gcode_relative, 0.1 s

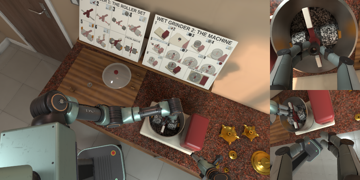R 650 -27 383, 3 44 -90, 68 -67 -31, 25, tips 0 -22 145, 12 20 147, -12 21 147. L 585 226 230, 0 0 -100, -68 74 0, 21, tips 0 19 145, 12 -19 147, -12 -20 147. Base. Camera 341 10 1300, 7 38 -92, 99 -17 0

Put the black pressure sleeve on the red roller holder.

T1 G91 G1 X0.0 Y0.0 Z0.0 A0.0 B0.0 C0.0 S24.3
T2 G91 G1 X0.0 Y-0.7 Z-2.6 A0.0 B0.0 C0.0 S6.5
